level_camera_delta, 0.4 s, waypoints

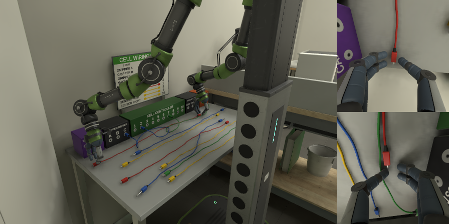R 216 580 1408, -2 100 8, -72 -7 69, 18, tips 0 -17 145, 12 17 146, -12 17 146. L -338 564 836, -10 99 3, 68 8 -73, 23, tips 0 20 145, 12 -20 147, -12 -19 146. Base. Camera 1397, -1 38 93, 100 2 0

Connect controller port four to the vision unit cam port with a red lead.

R480501466500500500504t500497501i500501500m500501500 L503518502499500499499t500501500i500500500m500500500 B500500500
